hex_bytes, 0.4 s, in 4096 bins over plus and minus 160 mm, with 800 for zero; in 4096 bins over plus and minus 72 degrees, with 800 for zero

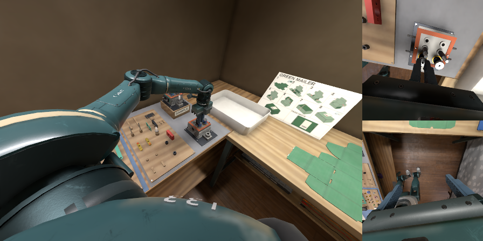R 453 88 -8, 0 100 0, 79 0 -62, 110. L 111 469 521, 0 100 0, 80 0 60, 9. Base. Head 38 42. Camera 581, 0 67 74, 100 0 0

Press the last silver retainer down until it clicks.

8008008008008008000007FF7F9695800800800E9C800800800800800
